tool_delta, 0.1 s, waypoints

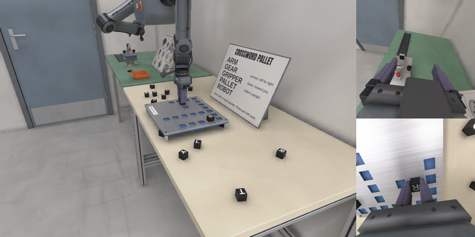R 13 417 1044, 0 100 0, -37 0 93, 24. L -361 216 2037, -32 42 85, 94 1 35, 94. Base. Camera 1324, -1 45 89, 100 2 0

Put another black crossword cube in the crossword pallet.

R500500500500500500491 L501500500500499500500 B500500500
